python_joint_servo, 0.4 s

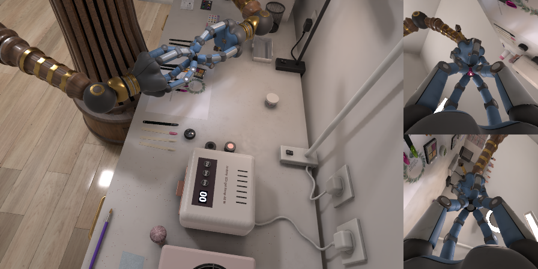R joints 56 35 -88 79 129 -63 -82, 638 11 908, 2 100 0, 30 0 96, 22, tips 0 -21 179, 20 0 179, 0 21 179, -21 0 179. L joints 59 28 -75 79 117 -76 -102, 638 50 910, 1 -100 -1, 15 1 -99, 17, tips 0 19 177, 20 0 177, -1 -18 177, -20 1 178. Torso joints 392. Camera 1131 -360 1442, -40 38 -84, 61 79 7
right.servo_j([0.977, 0.605, -1.539, 1.382, 2.248, -1.100, -1.426])
right.gripper.move(0.022)
right.move_thumb(0.000, -0.021, 0.179)
right.move_index(0.020, 0.000, 0.179)
right.move_middle(0.000, 0.021, 0.179)
right.move_ring(-0.021, 0.000, 0.179)
left.servo_j([1.026, 0.483, -1.316, 1.371, 2.042, -1.328, -1.784])
left.gripper.move(0.017)
left.move_thumb(0.000, 0.019, 0.177)
left.move_index(0.020, 0.000, 0.177)
left.move_middle(-0.001, -0.018, 0.177)
left.move_ring(-0.020, 0.001, 0.178)
torso.move(0.392)

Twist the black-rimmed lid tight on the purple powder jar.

right.servo_j([0.946, 0.621, -1.573, 1.387, 2.287, -1.057, -1.279])
right.gripper.move(0.007)
right.move_thumb(0.000, -0.021, 0.180)
right.move_index(0.023, 0.000, 0.181)
right.move_middle(-0.001, 0.017, 0.178)
right.move_ring(-0.020, 0.000, 0.180)
left.servo_j([0.987, 0.457, -1.293, 1.376, 2.023, -1.325, -1.942])
left.gripper.move(0.002)
left.move_thumb(0.000, 0.009, 0.172)
left.move_index(0.005, 0.000, 0.170)
left.move_middle(0.000, -0.003, 0.169)
left.move_ring(-0.003, 0.000, 0.169)
